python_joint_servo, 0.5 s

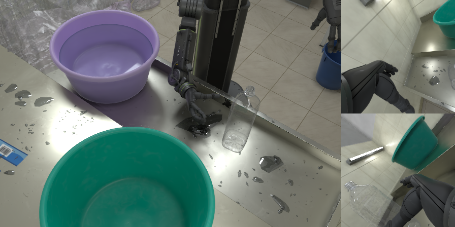R joints -2 4 22 62 -42 47 133, 502 -287 59, 69 71 13, 71 -70 5, 81, tips 12 -21 98, 17 98 100, 3 99 100, -11 100 96, -24 96 80. L joints 114 12 -112 91 76 -67 85, 568 -28 358, 0 0 -100, -100 0 0, 81, tips 13 10 103, 18 -89 104, 3 -90 105, -11 -90 102, -24 -88 86. Torso joints 867. Camera 1198 -660 951, -61 20 -77, 26 96 4
right.servo_j([-0.028, 0.069, 0.379, 1.089, -0.727, 0.826, 2.318])
right.gripper.move(0.081)
right.move_thumb(0.012, -0.021, 0.098)
right.move_index(0.017, 0.098, 0.100)
right.move_middle(0.003, 0.099, 0.100)
right.move_ring(-0.011, 0.100, 0.096)
right.move_little(-0.024, 0.096, 0.080)
left.servo_j([1.993, 0.205, -1.949, 1.593, 1.321, -1.163, 1.482])
left.gripper.move(0.081)
left.move_thumb(0.013, 0.010, 0.103)
left.move_index(0.018, -0.089, 0.104)
left.move_middle(0.003, -0.090, 0.105)
left.move_ring(-0.011, -0.090, 0.102)
left.move_little(-0.024, -0.088, 0.086)
torso.move(0.867)

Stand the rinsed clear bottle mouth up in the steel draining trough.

finish()
